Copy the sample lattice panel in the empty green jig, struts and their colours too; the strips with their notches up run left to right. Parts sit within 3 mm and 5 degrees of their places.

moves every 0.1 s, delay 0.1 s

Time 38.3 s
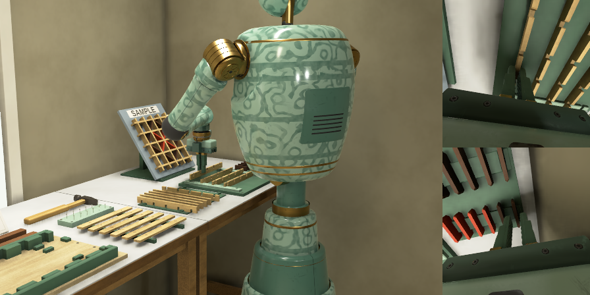C511 R558631854505600508549491586016e611579803 L482631796500600501587500451006e463575725

hold
L500500499499500501500
L499501499498500501500
L499503499497500502500
L500504500
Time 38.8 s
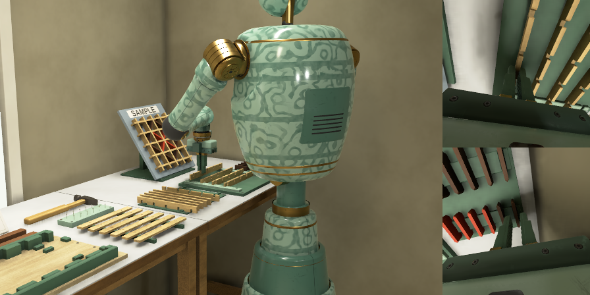C511 R558631854505600508549491586016e611579803 L482632796499600499587500451006e464575727

L501504502
L501504501501500499500
L501504500502500499500
L501505499502500499500
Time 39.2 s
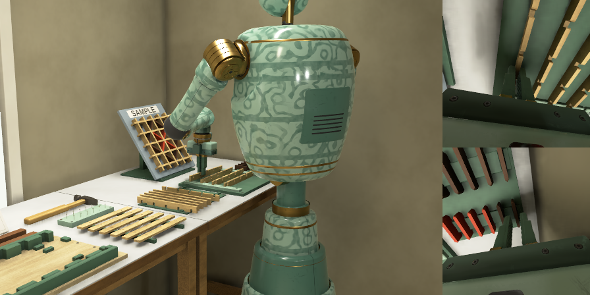C511 R558631854505600508549491586016e611579803 L482633796498600498587500451006e465575727

L500504499
hold
hold
L500501500500500500510
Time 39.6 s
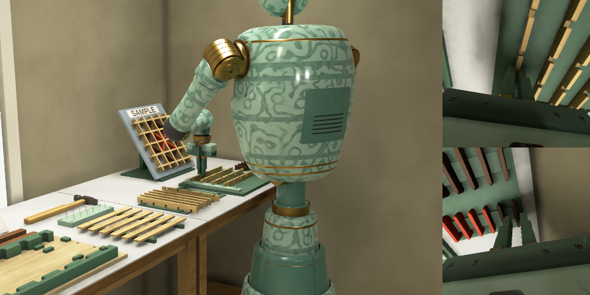C511 R558631854505600508549491586016e611579803 L482635796499600500587501451006e465576725

L500499500500500500506
L500493499
L500487498
L500483495500497500500
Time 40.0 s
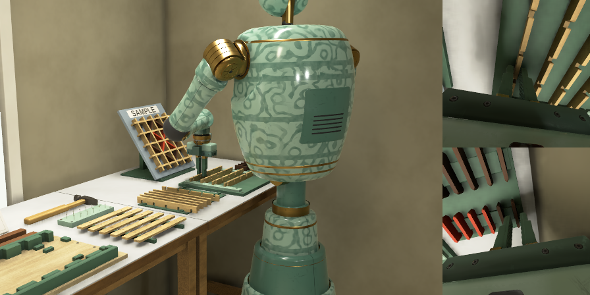C511 R558631854505600508549491586016e611579803 L482633796500600500587500451012e464575725

L499483490500492500504
L500489483499487500500e495503487
L500496478499484500500
L500499476500483500500
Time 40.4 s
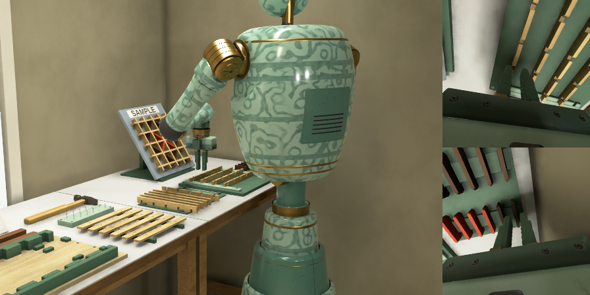C511 R558631854505600508549491586016e611578803 L482627790500600500593500464016e461576720

L500500476500483500500
L500500476499482500500
L500500476499482500500
L500500476500483500500
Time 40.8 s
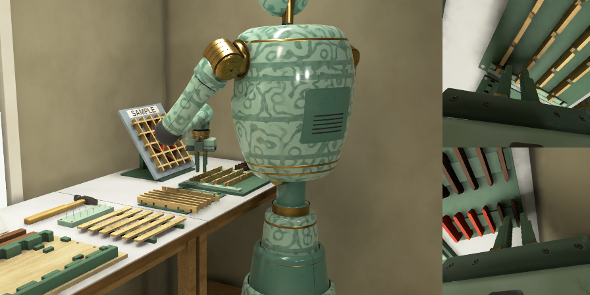C511 R558631854505600508549491586016e611578803 L482627780499600500599501490016e458578711

L500500476500483500500
L500500476499483499500
L500500476499482499500
L500500476500482500500
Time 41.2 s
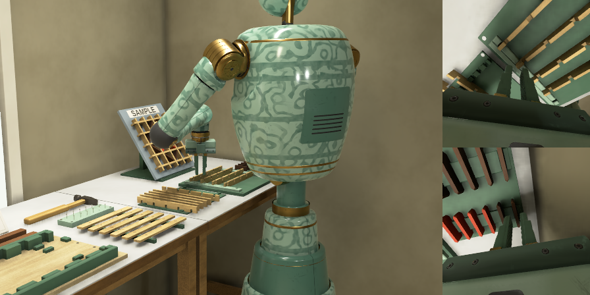C511 R558631854505600508549491586016e611578803 L481627770500600500599500516016e455578701

L500500476500483500500e498501478
L500500476500483500500
L500500476499482500500
L500499476499482500500
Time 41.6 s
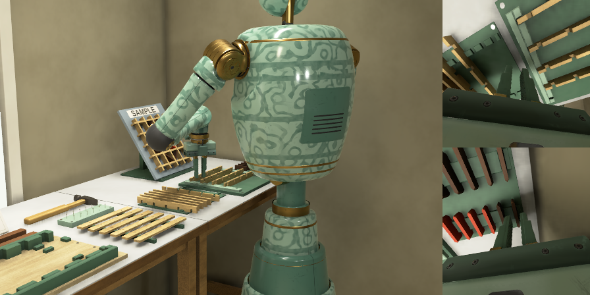C511 R558631854505600508549491586016e611578803 L481627759500600500591500542016e453578691

L499499476500482500500
L500500476500483500500
L500500476500483500500
L500500476499483500500
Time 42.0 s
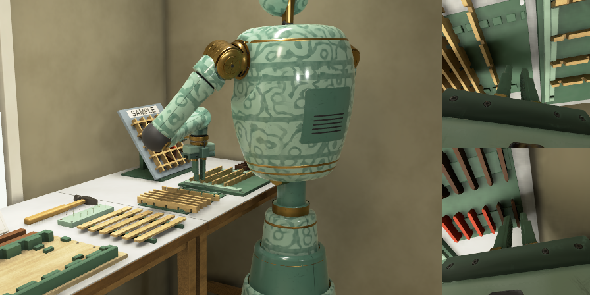C511 R558631854505600508549491586016e611578803 L481627749500600500576500565016e452575681

L499500477499483500500
L500501478500483500500
L500503479500484500500
L500507484500489500500
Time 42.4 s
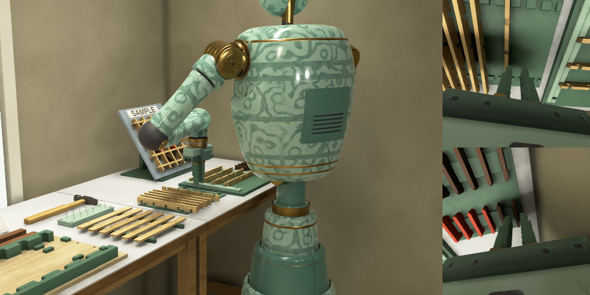C511 R558631854505600508549491586016e611578803 L481628739500600500557500582016e451572672

L500509490500493500500e505501488
L500506496
hold
L500500500
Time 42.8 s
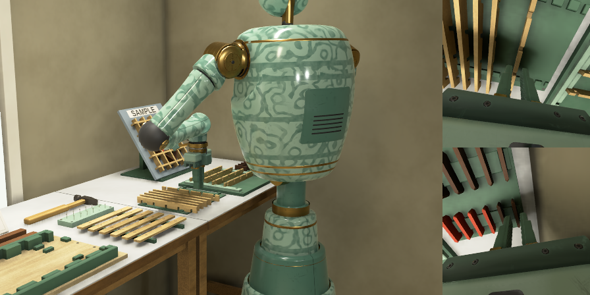C511 R558631854505600508549491586016e611579803 L481630735500600500549500587016e452573669

hold
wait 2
L500504500500500501500
L500508500
L500511500
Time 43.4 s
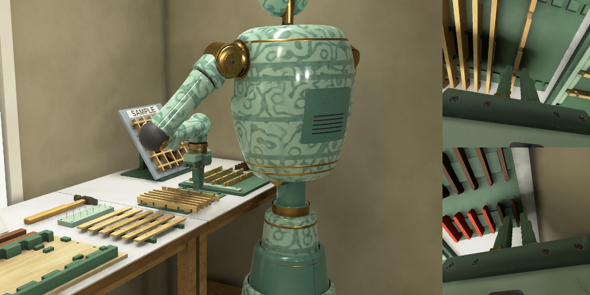C511 R558631854505600508549491586016e611579803 L481632735499600500550500587016e453573669

L500512500
L500510500
L500506500500500500484
L501503499
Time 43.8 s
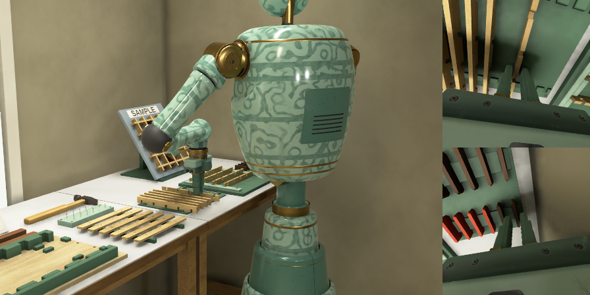C511 R558631854505600508549491586016e611579803 L481636736499600500549501587016e454575669

hold
hold
L500499500
L500493500
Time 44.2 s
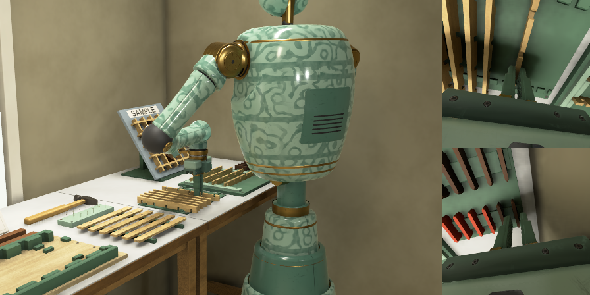C511 R558631854505600508549491586016e611579803 L481637735499600500550501587006e454574669

L500485500
L503477502500503500500
L506473504500506500500
L511479509500511500500
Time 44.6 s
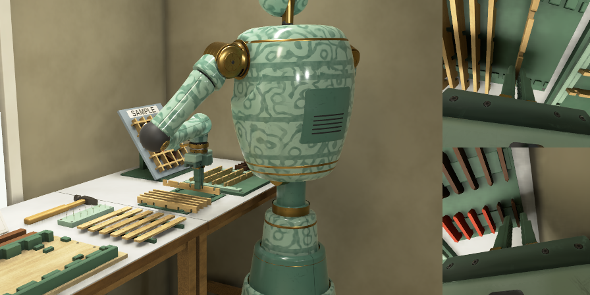C511 R558631854505600508549491586016e611579803 L482628736499600501553500585006e452573671

L515488512500516500500
L517494514500518500500
L518498515500518500500
L518500515500518500500
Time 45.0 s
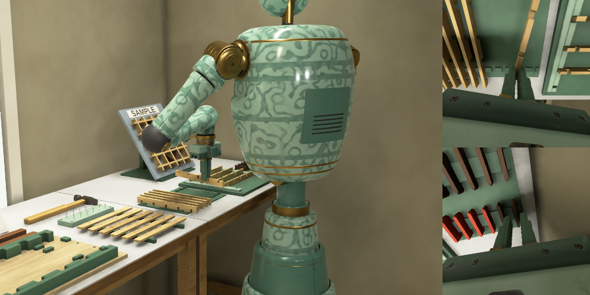C511 R558631854505600508549491586016e611579803 L489625742499600500573500568006e454577680

L518500514500518500500
L518499514500518500500
L519499514500518500500
L518499514500518500500
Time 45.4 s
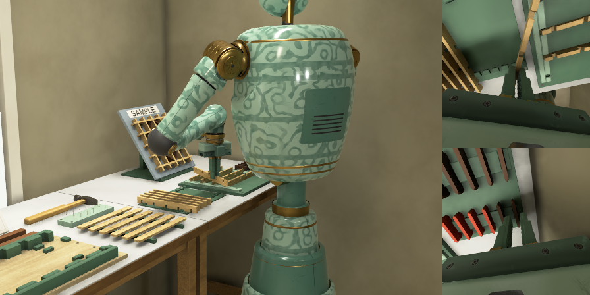C511 R558631854505600508549491586016e611579803 L497625749499600500589501546006e457581689

L518500514500518500500e512508519
L518500514500518499500
L518499514501518499500
L518499514501518500500
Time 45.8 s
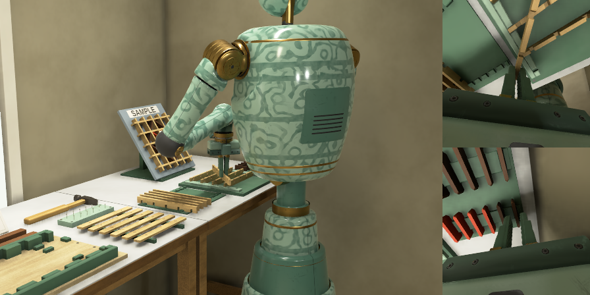C511 R558631854505600508549491586016e611579803 L505625755500600500598500520006e462584698

L518499514500518500500
L519500514500519500500
L518499514500518500500
L518499514500518500500
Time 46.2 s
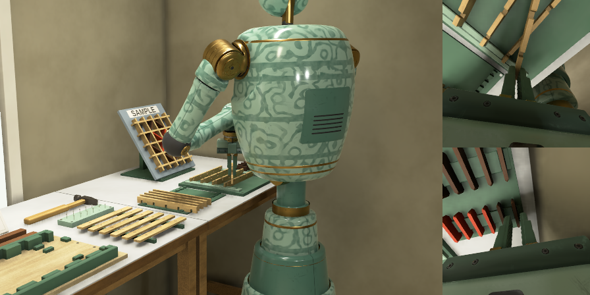C511 R558631854505600508549491586016e611579803 L513625761499600500600501492006e467585708

L518499515501518500500
L518500515501518499500e516503516
L518500514500518499500e516502515
L517504512500517500500
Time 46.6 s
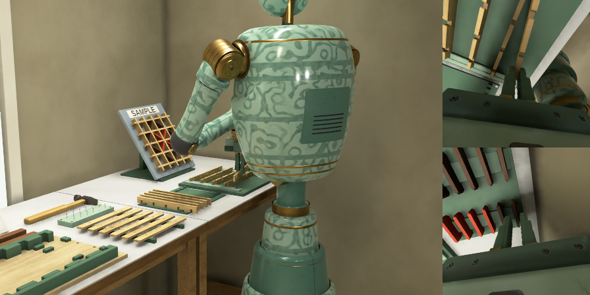C511 R558631854505600508549491586016e611579803 L521625768500600500594500465006e473585715

L515508512501515500500
L510514508501510500500
L504517503
L502512499
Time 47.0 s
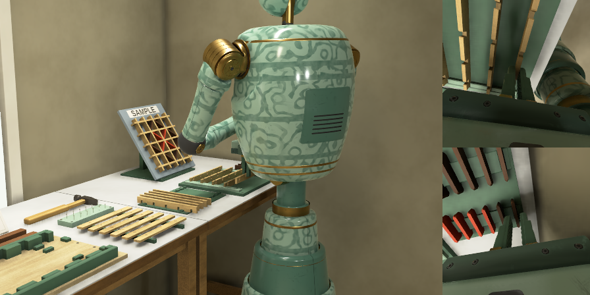C511 R558631854505600508549491586016e611578803 L525631771499600500587501451006e478586718

hold
hold
L499499500
L499499500500501500500
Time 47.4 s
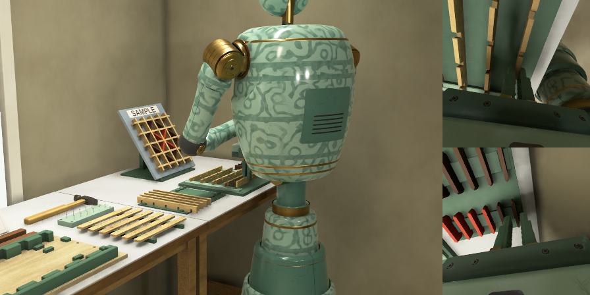C511 R558631854505600508549491586016e611578803 L525632771499600501587501451006e478587717

hold
L500500500499500501500
L500502499497500502500
L500503500496500502500
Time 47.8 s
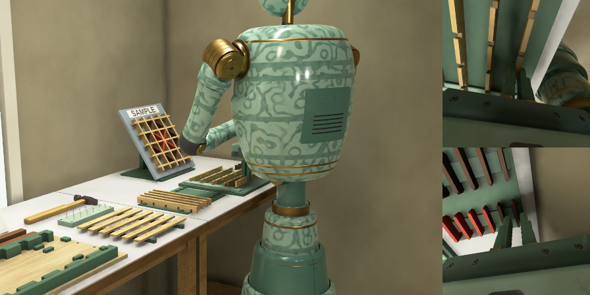C511 R558631854505600508549491586016e611578803 L525632771498600499587501450006e479586718

L501503501
L501504501500500499500
L501505500502500498500
L500505500503500499500
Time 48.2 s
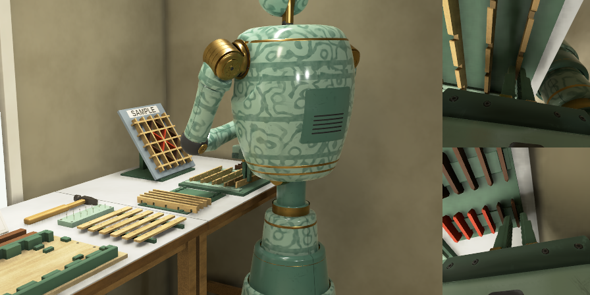C511 R558631854505600508549491586016e611578803 L525634772498600498587500450006e479587718

L500504500
L500503499
L500502499500500500500
hold
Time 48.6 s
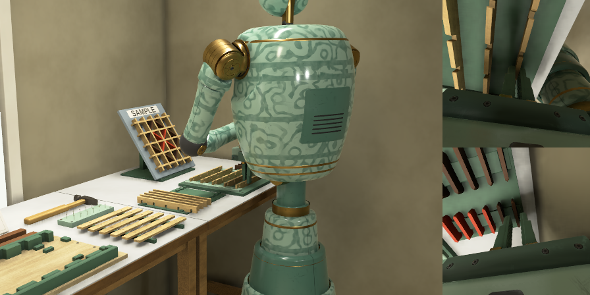C511 R558631854505600508549491586016e611578803 L525635771499600500587501450006e479587717

hold
L500500499500500500510
L500498499500500500506
L500492500
L498486500
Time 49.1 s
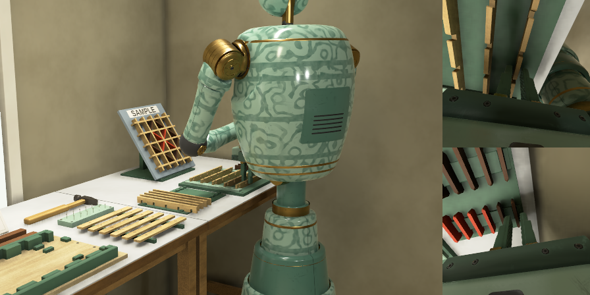C511 R558631854505600508549491586016e611578803 L525634771499600500587501450012e478587717

L492484495500495500500
L485485490499489500504
L479490487499485500500
L475496485500483500500e484500479
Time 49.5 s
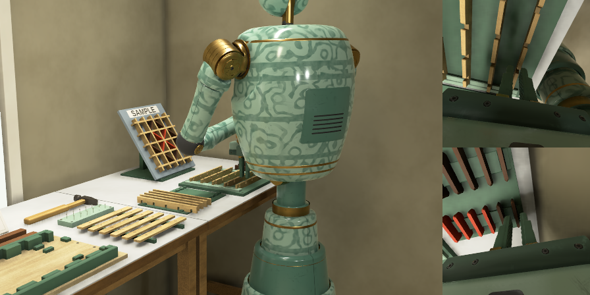C511 R558631854505600508549491586016e611578803 L521628769499600500592501460016e473586714

L473500483500481500500e484500475
L473500483500481500500e483498475
L473500484500481500500e483496476
L474500484499481500500e484495476
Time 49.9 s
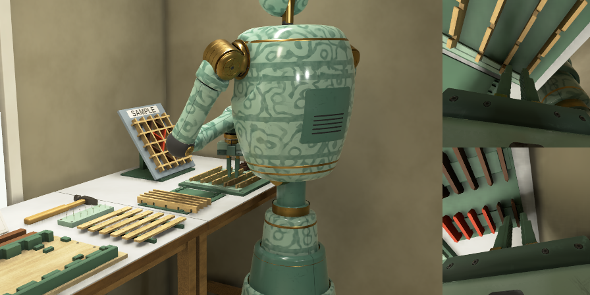C511 R558631854505600508549491586016e611579803 L509627762500600500599500487016e466585703

L473500483499481501500e485494475
L473500483500481501500e485494474
L473500483500481500500
L473500483500481500500
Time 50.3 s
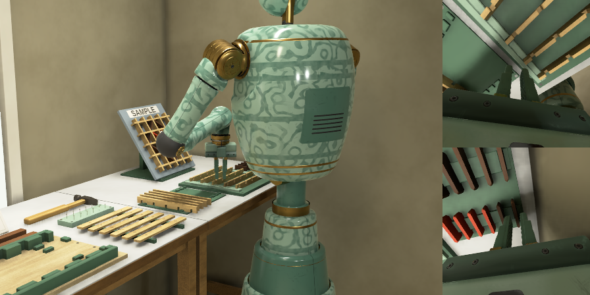C511 R558631854505600508549491586016e611579803 L497627754499600500599501516016e459582692

L473500484500481500500
L473500484500481500500
L474500483500482500500
L473500483500482500500
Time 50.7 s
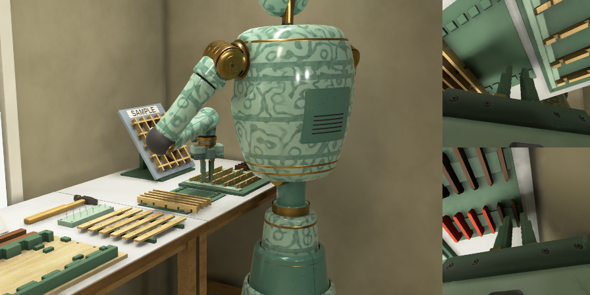C511 R558631854505600508549491586016e611579803 L485627747500600500590500543016e453577681

L473500484500481501500
L474500483499481501500
L474500483500482500500e493485477
L473500484500482500500
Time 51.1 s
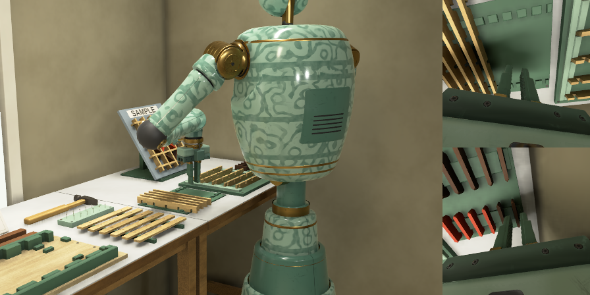C511 R558631854505600508549491586016e611579803 L474627740499600500574500567016e449570670

L474501484500482500500
L476502485500483500500
L482506489500487501500
L488509493500492501500
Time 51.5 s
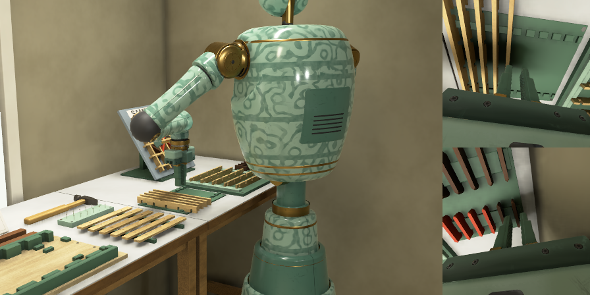C511 R558631854505600508549491586016e611579803 L463628734500600500555500584016e446563663

L495506496500496500500
hold
L500500500
hold
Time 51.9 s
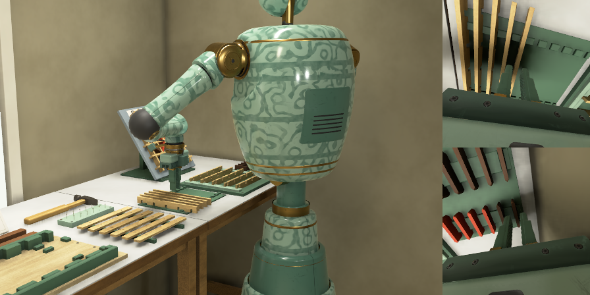C511 R558631854505600508549491586016e611579803 L461631732499600500550500587016e446563662

hold
L500504500
L500508500
L501511500
L501512500
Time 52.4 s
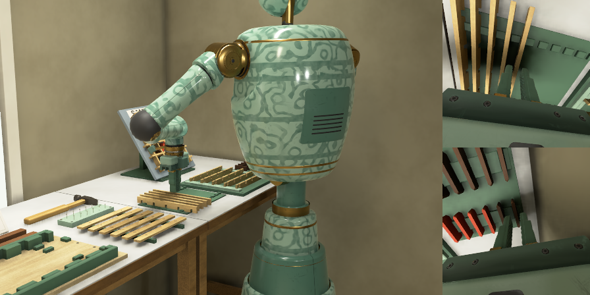C511 R558631854505600508549491586016e611579803 L461634732499600500550500587016e448565662

L500509500
L500506499500500500484
L500503499
hold
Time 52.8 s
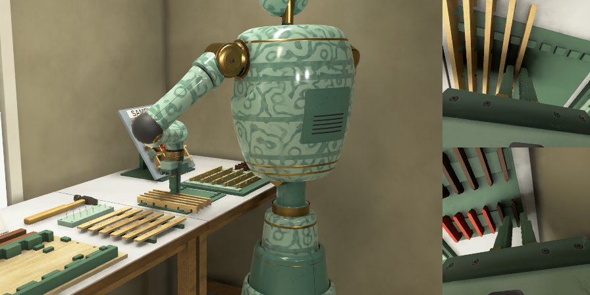C511 R558631854505600508549491586016e611579803 L461637732499600500550500587006e449566662

hold
L500499500
L500493500
L501485501
L504477507
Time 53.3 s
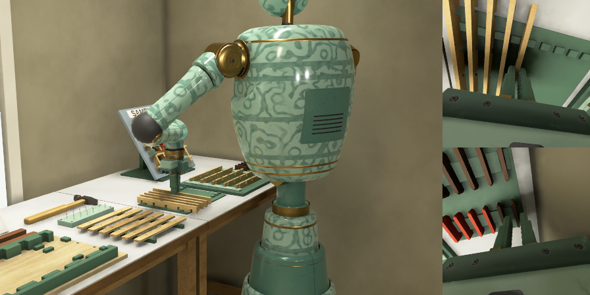C511 R558631854505600508549491586016e611579803 L461634733499600501550500587006e448565662

L510473515
L518479528
L525488539
L529495544e515529548
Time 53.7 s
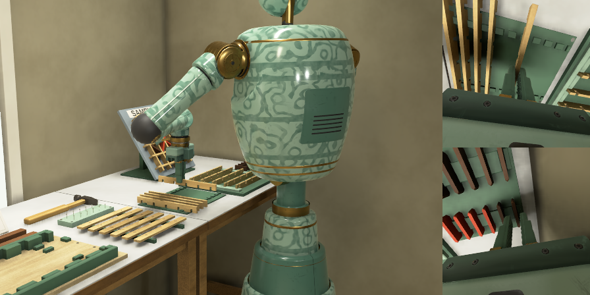C511 R558631854505600508549491586016e611579803 L468625744499600500550500587006e448570674

L530498545e518526550
L529499544e519520550
L529499544e520515549
L529499545e521511548
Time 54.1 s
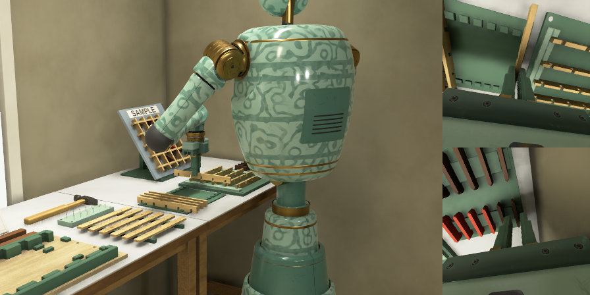C511 R558631854505600508549491586016e611578803 L481625763500600500550501587006e456579696

L529499545e523508548
L530500545
L530500545
L529499544
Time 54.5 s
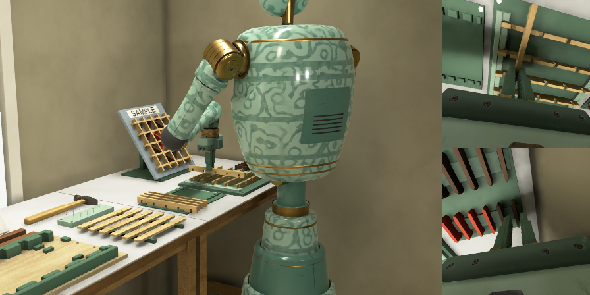C511 R558631854505600508549491586016e611579803 L494625783500600499550501587006e467581717

L529499544
L529499545
L529499545
L528501543
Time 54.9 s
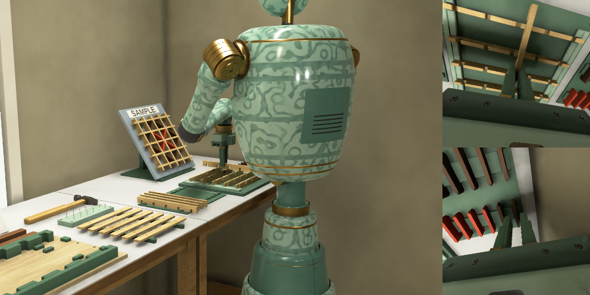C511 R558631854505600508549491586016e611579803 L506625803500600499550501587006e480577736

L526503539
L519507529
L511510518
L503507508
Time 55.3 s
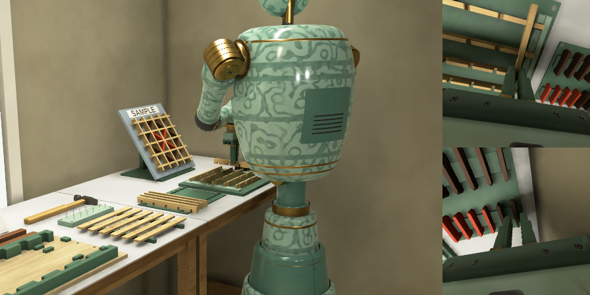C511 R558631854505600508549491586016e611579803 L515627816500600499550501587006e491570747

L500503501501500500500
hold
hold
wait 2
L500501500
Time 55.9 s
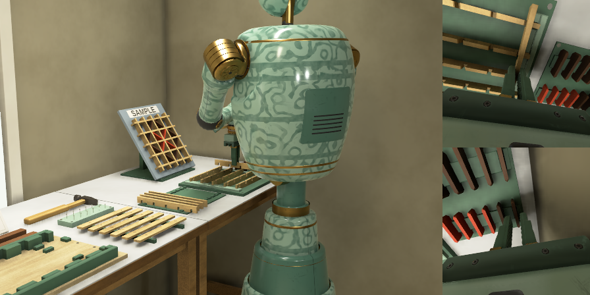C511 R558631854505600508549491586016e611579803 L515628816500600500550500587006e492570748

L500504500500500499500
L500507499
L500510499
L499508500
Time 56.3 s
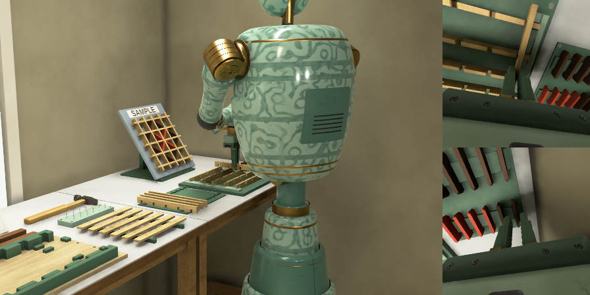C511 R558631854505600508549491586016e611579803 L515631816501600500550500587006e492570747

L500504500
L501502500
L502502499
L501504499
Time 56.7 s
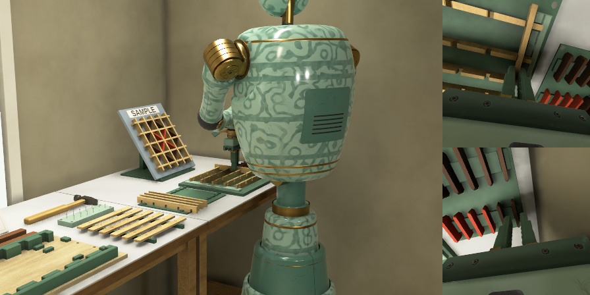C511 R558631854505600508549491586016e611579803 L515633816500600500550500587006e493570747

L500505500
L499505500
L500504500
hold
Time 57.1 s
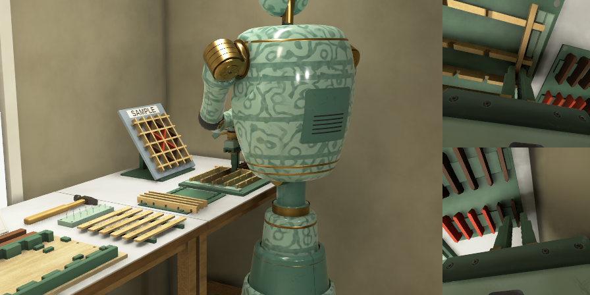C511 R558631854505600508549491586016e611579803 L515635816501600500550500587006e493570748

hold
L500501499500500500510
L500499499500500500506
L500493500
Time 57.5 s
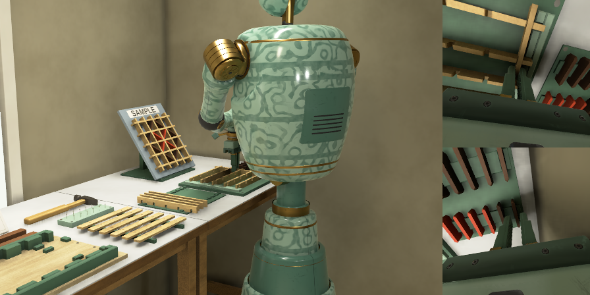C511 R558631854505600508549491586016e611579803 L515635816501600500550500587017e493570747

L499486499
L497480495
L493478489500500500503
L484485475
